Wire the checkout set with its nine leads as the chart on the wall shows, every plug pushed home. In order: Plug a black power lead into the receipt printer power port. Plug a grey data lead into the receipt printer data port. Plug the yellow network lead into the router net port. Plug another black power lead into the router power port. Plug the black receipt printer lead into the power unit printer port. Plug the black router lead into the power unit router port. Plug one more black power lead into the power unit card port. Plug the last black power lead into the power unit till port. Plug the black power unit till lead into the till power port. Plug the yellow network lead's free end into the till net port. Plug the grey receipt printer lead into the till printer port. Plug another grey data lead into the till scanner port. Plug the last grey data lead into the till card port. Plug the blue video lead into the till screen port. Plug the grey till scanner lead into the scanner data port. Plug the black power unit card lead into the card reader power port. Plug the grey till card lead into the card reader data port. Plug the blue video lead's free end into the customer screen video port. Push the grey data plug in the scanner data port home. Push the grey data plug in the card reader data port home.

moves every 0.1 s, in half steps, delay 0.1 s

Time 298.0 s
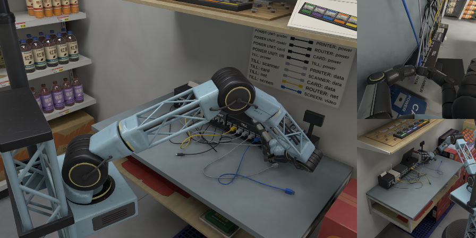C530 R603699549463534586475407527000t500486657i530626655m500508660r470627655e544599469

hold
hold
hold
R509500507495496497500
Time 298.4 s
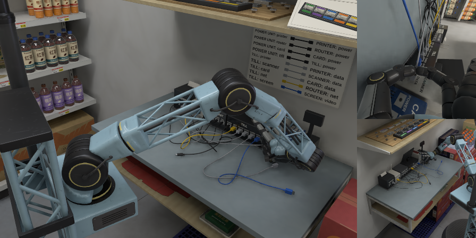C530 R603699549463534586475407526000t500486657i530626655m500508660r470627655e544599469

R509502507490492489500
R509502509486490486500
R511502508483490484500
R511502508483490484500
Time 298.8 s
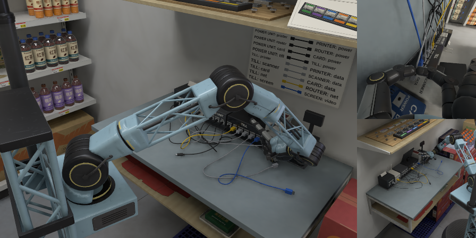C530 R603700548461545580466412533000t500486657i530626655m500508660r470627655e542597473

R511502506483490484500
R511502506481490485500
R509502509481490485500
R509500509488492488500
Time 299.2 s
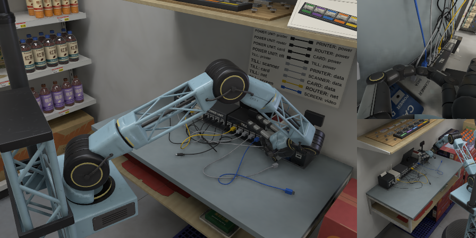C530 R603701548461557572457419540000t500485658i530626655m500508660r470627655e540594477

R509500509497494496500
R509500509505498505500
R509500509512498512500
R509500509516498514500
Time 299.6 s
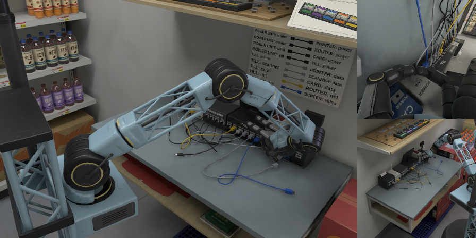C530 R603701548459558571456420540000t500485658i530626655m500507659r470627655e539594478

R508500509516500514500
R508498509512500510500
hold
hold
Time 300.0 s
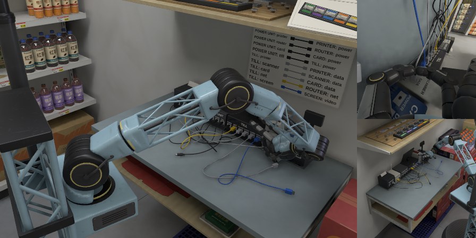C530 R604701548454547576463413532000t500485658i530626655m500507659r470627655e544601474

R508498511497498496500
R508498511495498495500
hold
hold
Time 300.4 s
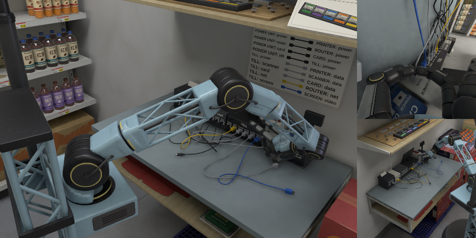C530 R604701548455550574461414534000t500485658i530626655m500507659r470627655e543600475

hold
R508496511499500496500
R508494513495500493500
R506494513492502487500
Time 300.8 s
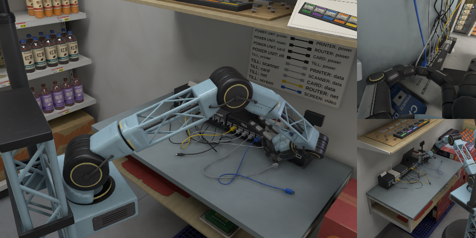C530 R604701548456552574460416536000t500485658i530626655m500507659r470627655e542599475

R506494515489506482500
R508492515491508481500
R508496513498508486500
R510500513506504497500
